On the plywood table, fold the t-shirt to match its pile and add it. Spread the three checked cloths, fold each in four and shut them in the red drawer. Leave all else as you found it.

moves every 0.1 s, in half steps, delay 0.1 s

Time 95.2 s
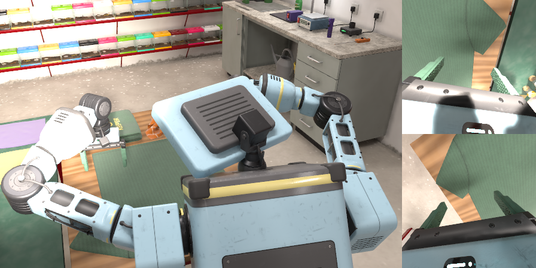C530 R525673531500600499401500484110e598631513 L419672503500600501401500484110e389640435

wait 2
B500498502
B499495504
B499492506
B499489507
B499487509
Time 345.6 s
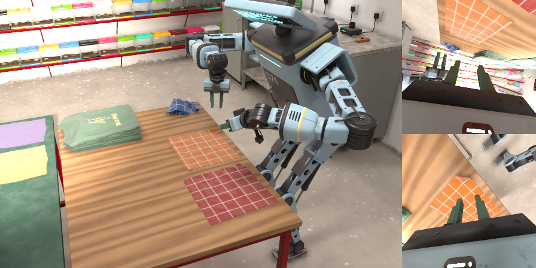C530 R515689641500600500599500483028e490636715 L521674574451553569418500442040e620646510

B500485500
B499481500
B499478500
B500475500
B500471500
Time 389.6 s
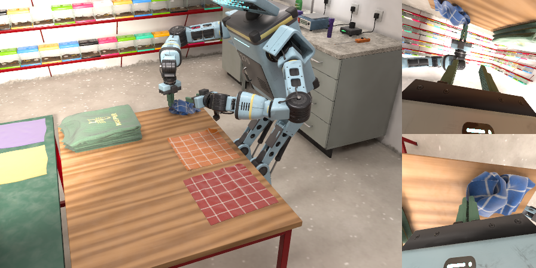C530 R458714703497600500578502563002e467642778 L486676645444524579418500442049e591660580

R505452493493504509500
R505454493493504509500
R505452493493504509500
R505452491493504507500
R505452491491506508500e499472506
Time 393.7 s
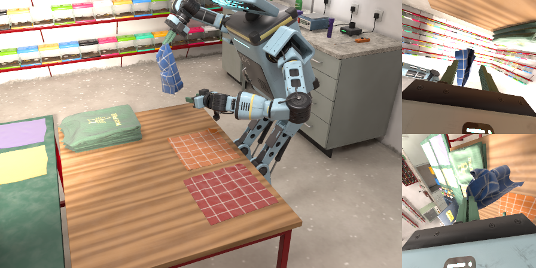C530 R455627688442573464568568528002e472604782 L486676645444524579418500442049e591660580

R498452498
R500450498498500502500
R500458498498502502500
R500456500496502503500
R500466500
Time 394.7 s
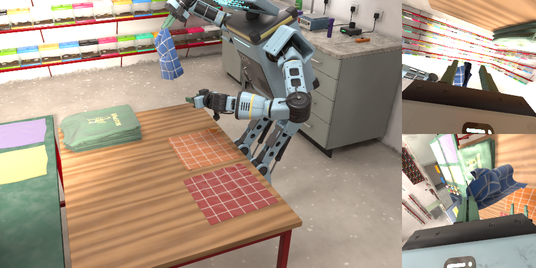C530 R455611688439570463566571525002e475596781 L486676645444524579418500442049e591660580

hold
hold
hold
hold
hold
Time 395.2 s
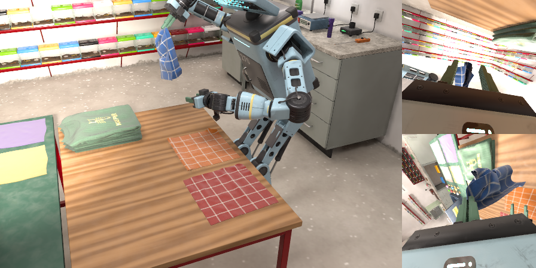C530 R455611688439570463566571525002e475596781 L486676645444524579418500442049e591660580

hold
hold
hold
hold
hold
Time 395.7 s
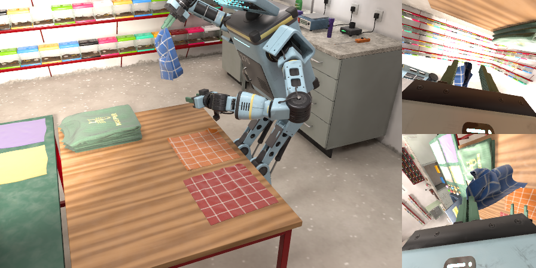C530 R455611688439570463566571525002e475596781 L486676645444524579418500442049e591660580

hold
hold
hold
hold
hold
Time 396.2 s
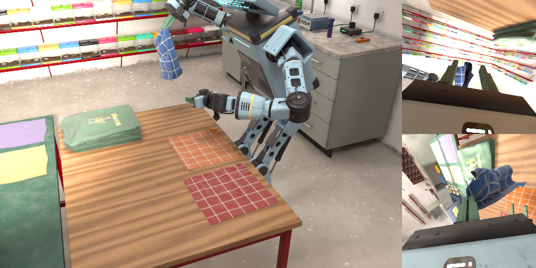C530 R455611688439570463566571525002e475596781 L486676645444524579418500442049e591660580

hold
hold
hold
hold
hold
hold
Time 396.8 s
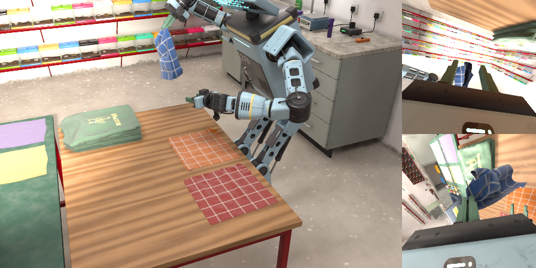C530 R455611688439570463566571525002e475596781 L486676645444524579418500442049e591660580

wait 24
L492494503504502501500
L483488509509504505496
L474482512513508508500
L468478515516510510494
L464474518516510510500
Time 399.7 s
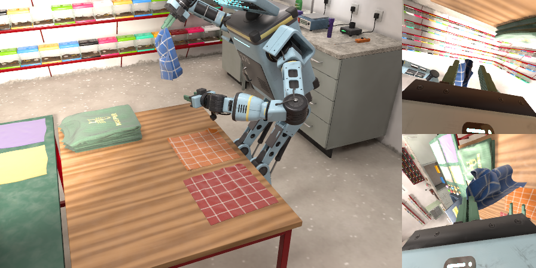C530 R455611688439570463566571525002e475596781 L482673647447516583416501446042e585666583

L463474520518510511497
L463472518518510511500e453546532
L464474518518510509497e453548536
L464474516518508509500e451540537
L466474516518508509500e452536540
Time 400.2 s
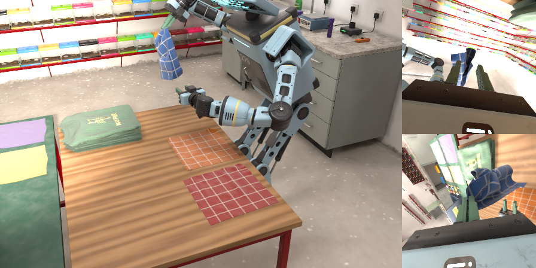C530 R454611688439570463566571525002e475597780 L472666652454497589411501454036e572677592

L472478513513508508500e460528537
L482486511509506507500e472520527
L491494506e486512514
Le497504505
hold
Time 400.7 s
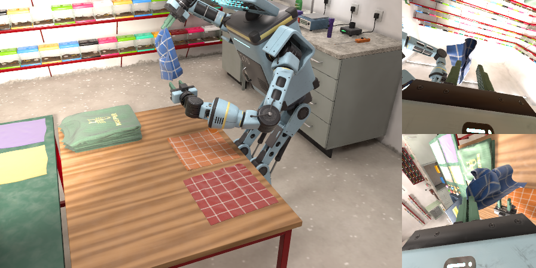C530 R454611688439570463566571525002e475596780 L467662655460486590409500459036e565682598

hold
L500500500
hold
hold
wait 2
L495500509502502502496
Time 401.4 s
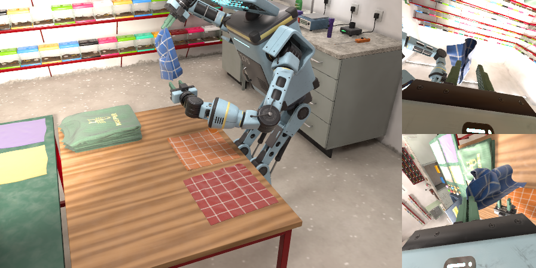C530 R455611688439570463566571525002e475596780 L467662655459487590409500459036e565682598

L491498518504502501493
L489498522504504501500
L491498522502504502500
L491498522502504502500
L492498524502504502497
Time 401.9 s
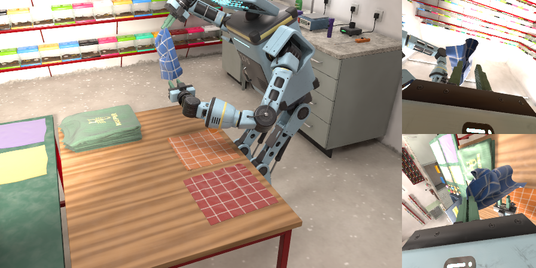C530 R454611688439570463566571525002e475596780 L465662659462483591408500462029e561684602

L492498524502504500500
L491498522502502500500
L493496521502502500500
L493496521502504500500
hold
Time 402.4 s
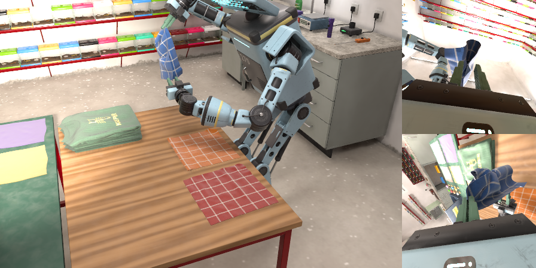C530 R455611688439570463566571525002e475596780 L463661666465481592406500465026e557685605

L499500504
hold
hold
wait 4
L500500500500500502486
Le501496496
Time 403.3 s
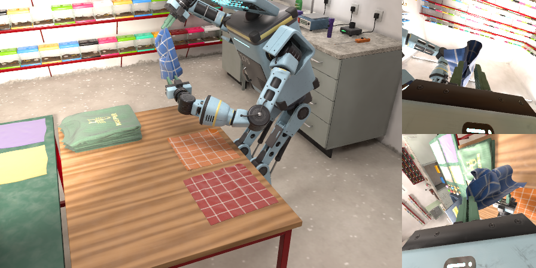C530 R455611688439570463566571525002e475596780 L462661667466481592406500466017e556685606

L500500500500500500500
hold
hold
L500500500500500500488
hold
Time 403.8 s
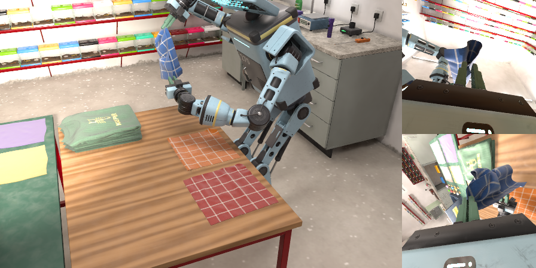C530 R455611688439570463566571525002e475596780 L462661667466481592406500466005e556684605

hold
hold
hold
hold
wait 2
R499504504500500498500 L501494496496500499500
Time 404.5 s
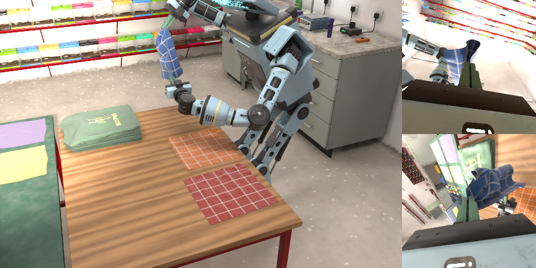C530 R455611688439570463566571525002e475596780 L462661667466481592406500466002e556684605

R497508507499498494500 L504488489492498499500
R496512511497496492500 L507482483486498500500
R494516515496496490500 L509480478480498499500
R495518519496494488500 L508472474477498498500
R495520519496492487500 L510472474475498498500
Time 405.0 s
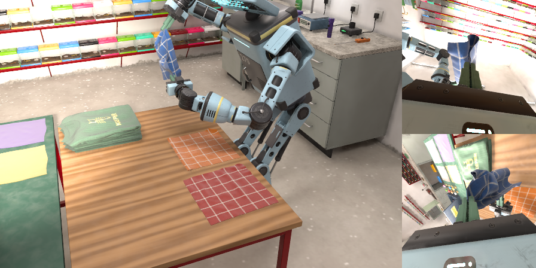C530 R454614690445573460570567525002e474601786 L464657663465493593407496464002e558676597

R495522517496494487500 L510472476476498500500
R494522515496494487500 L508472476476498500500
R496520515496494487500e499516529 L507472479475498498500
R496522513496494487500 L505472481475498498500
R498522512496494487500 L506472485476498500500
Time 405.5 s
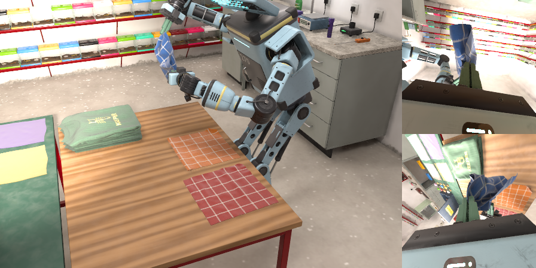C530 R452620695457577453576559527002e473606793 L466649656463514592407489464002e558663590

R498522511496494487500 L506474485476498500500e501448480
R497524509496494487500 L504474487476498500500
R499524506496494487500 L502474489477498498500
R500524502496492487500 L501474494477496498500
R500524500494494487500 L501474494476496500500
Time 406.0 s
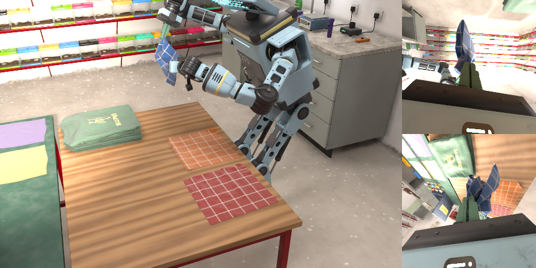C530 R452627697470580448581550530002e472613797 L467642653461534585408482465002e557650586

R502524500494496487500 L501476496476496502500
R502526500493496485500 L500474498476494504500
R504526497493496485500 L498474500477492506500
R502528498491498485500 L496474503477492506500
R502528498491498485500 L497474505478492504500
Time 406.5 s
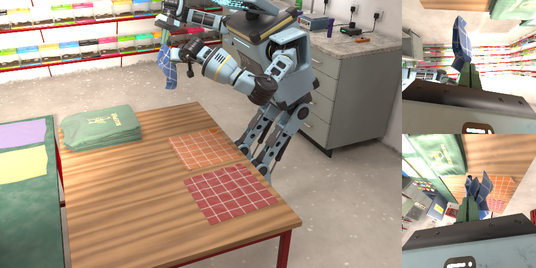C530 R453633697483579442586541530002e471620800 L467635652455551573411472465002e555640586

R502530498493496485500 L497476507478492504500
R504530497493496485500 L497476509479492506500
R504530497491496485500 L497476509477492506500
R504528497491498485500 L497474509477492506500
R502528498493498485500 L498474511476492504500
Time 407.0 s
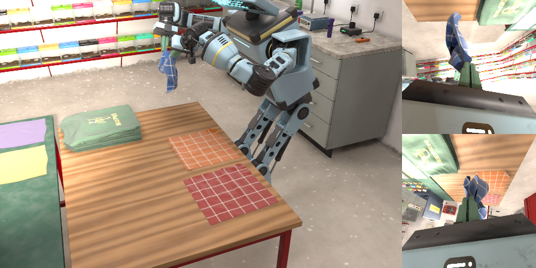C530 R453642696495576435590531530002e471628802 L466628654447563558415460466002e552630587

R503526495493496485500e501520508 L498476511478492504500
R503526495491496485500 L496476511479492506500e488456512
R503524495491498485500 L496476511477494506500
R503522495491498485500 L496472511477494506500
R503520495493498485500 L496474511479490506500
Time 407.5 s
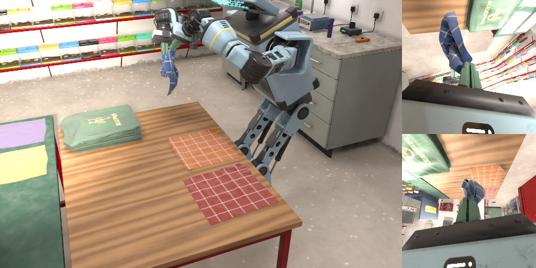C530 R454648695507571430593520530002e471634804 L466621657441570540419449470002e547619591

R503518491491500483500 L496474513479490508500
R506516485491500481500 L495474517481490509500
R509516478491500481500 L493474517481488509500
R510512474491502481500 L493474517481488509500
R510510476491502483500 L493476517483490509500
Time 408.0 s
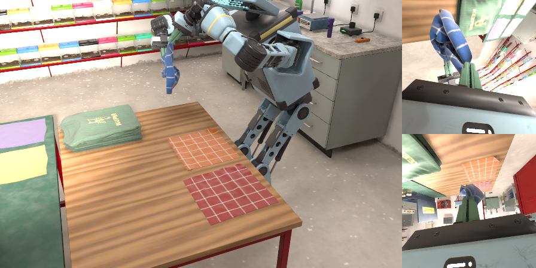C530 R456653691518563424595507529002e471641802 L464614661433571520426438472002e543609598

R507508483494502487500 L494482513487494506500
R504506487496500490500 L496486511490496504500
R503502491
hold
R500500500
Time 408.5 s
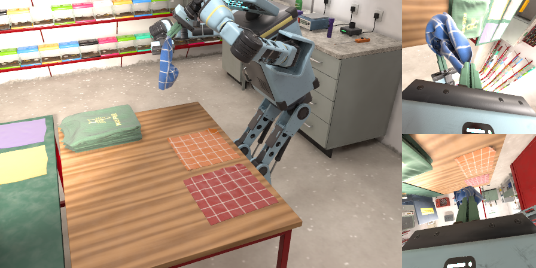C530 R457655687523558422596500528002e471643800 L463610664429570510430433474002e541605601

hold
hold
hold
hold
hold
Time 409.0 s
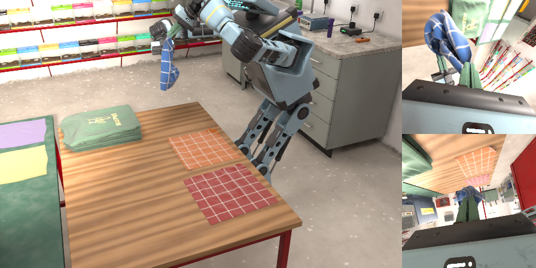C530 R457655687523558422596500528002e471643800 L463610664429570511430433474002e541605601

hold
hold
hold
hold
hold
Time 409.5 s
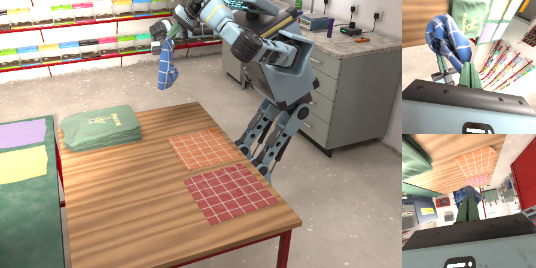C530 R457655687523558422596500528002e471643800 L463610664429570511430433474002e541605601

R500500502500500500510
R501500504500500500522
R499500508498502498500
R499500516496502499513
R498504535491504497500
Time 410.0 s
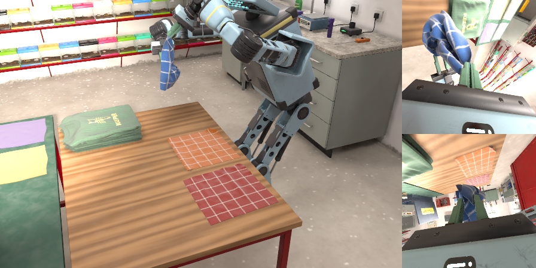C530 R457655689523557421596500527031e471644802 L463610664429570511430433474002e541606601

R494510552487508496507e527518566
R494516560485508496500e535520573
R496520560483508497500e538522569
R499526553483506495500
R500530547483506495505
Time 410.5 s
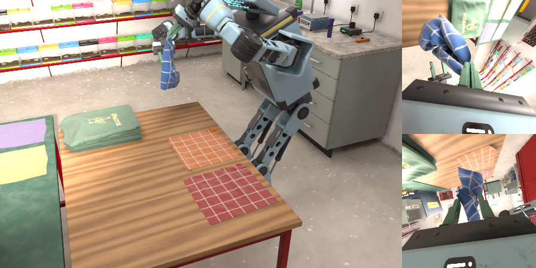C530 R456659703518545413598500521040e481650820 L463610664429570511430433474002e541605601

R501534540481504497500
R502540538481504497500 L500498500
R502546536483504497500
R503546530483504497500
R504538522488504498500
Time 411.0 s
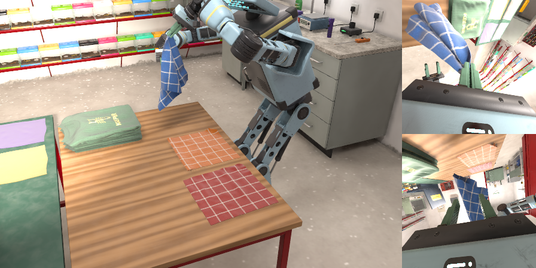C530 R457669714515530406599500516045e491659830 L463610664429570511430433474002e541605601

R502526514491502497503
R503514506496500499500
hold
hold
hold
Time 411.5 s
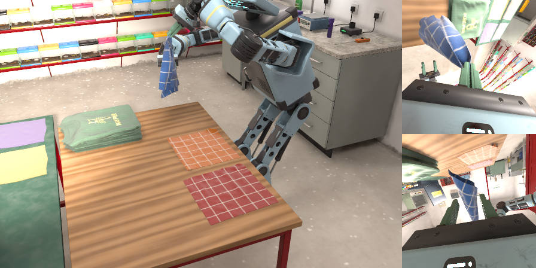C530 R457674716514524404599500515048e494661832 L463610664429570511430433474002e541605601

hold
hold
hold
hold
hold
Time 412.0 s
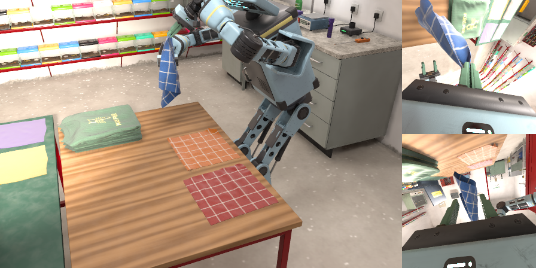C530 R457674716514525404599500515048e494661832 L463610664429570511430433474002e541605601

hold
hold
hold
hold
hold
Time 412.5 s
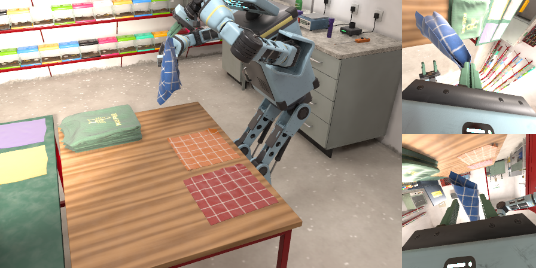C530 R457674716514525404599500515048e494661832 L463610664429570511430433474002e541605601

hold
hold
hold
hold
hold
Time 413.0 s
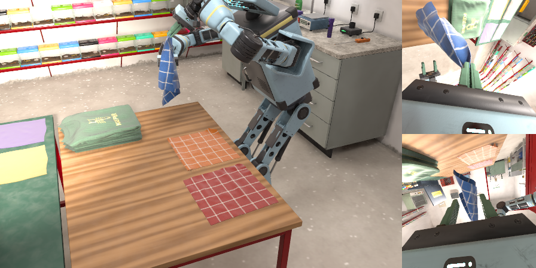C530 R457674716514525404599500515048e494661832 L463610664429570511430433474002e541605601

hold
hold
hold
hold
hold
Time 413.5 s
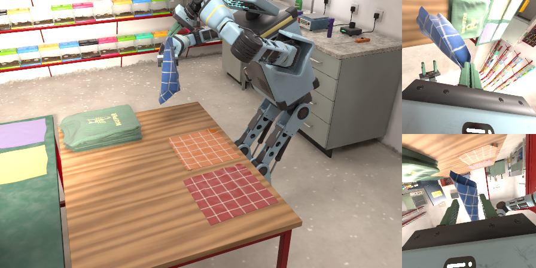C530 R457674716514525404599500515048e494661832 L463610664429570511430433474002e541605601

hold
hold
hold
hold
hold
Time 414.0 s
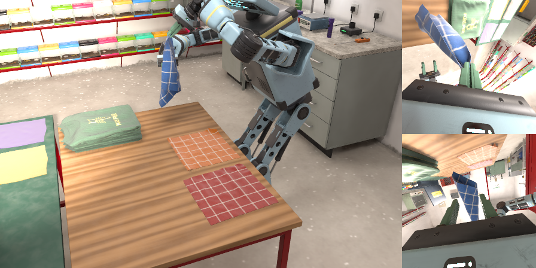C530 R457674716514525404599500515048e494661832 L463610664429570511430433474002e541605601

hold
hold
hold
hold
hold
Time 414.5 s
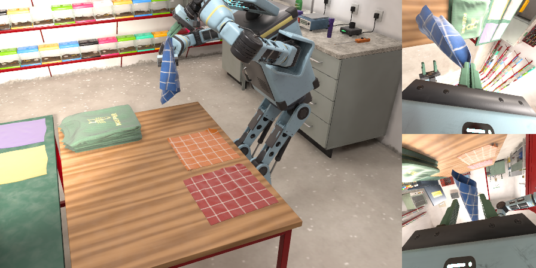C530 R457674716514525404599500515048e494661832 L463610664429570511430433474002e541605601

hold
hold
hold
hold
hold
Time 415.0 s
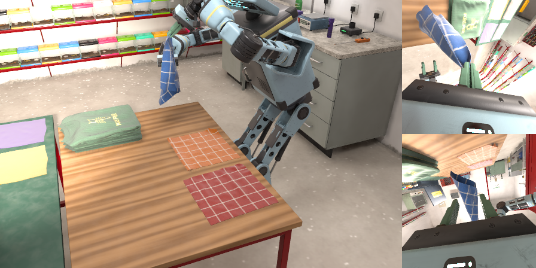C530 R457674716514525404599500515048e494661832 L463610664429570511430433474002e541605601

hold
hold
hold
hold
hold
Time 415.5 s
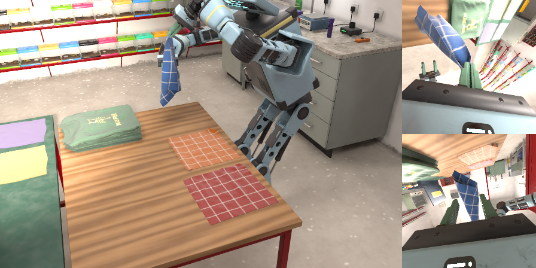C530 R457674716514525404599500515048e494661832 L463610664429570511430433474002e541605601

hold
hold
hold
hold
hold
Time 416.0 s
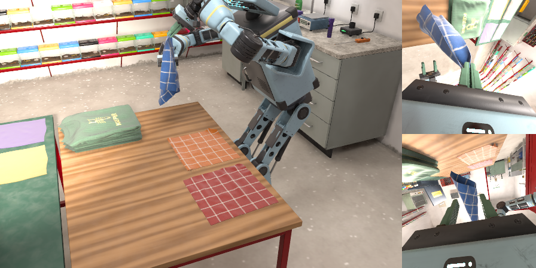C530 R457674716514525404599500515048e494661832 L463610664429570511430433474002e541605601

hold
hold
hold
hold
hold
